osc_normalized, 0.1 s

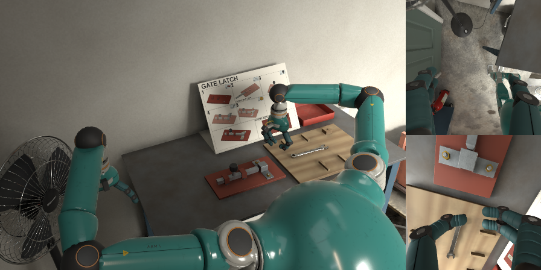R 499 -272 70, -1 -1 -100, 99 17 -1, 23, tips 0 -19 128, 12 22 129, -12 21 130. L 399 422 207, 0 0 -100, 0 -100 0, 126, tips 0 75 145, 12 -74 147, -12 -74 147. Base. Camera -406 544 942, 73 -40 -55, -51 -86 -7

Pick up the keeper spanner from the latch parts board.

[-0.017, -0.066, 0.000, -0.002, 0.004, 0.298, 0.65, 0.000, -0.017, 0.015, 0.000, 0.026, 0.015, 0.000, 0.026, 0.015, 0.000, 0.000, 0.000, 0.000, 0.000, 0.000, -1.00, 0.000, 0.000, 0.000, 0.000, 0.000, 0.000, 0.000, 0.000, 0.000, 0.000, 0.000, 0.000]
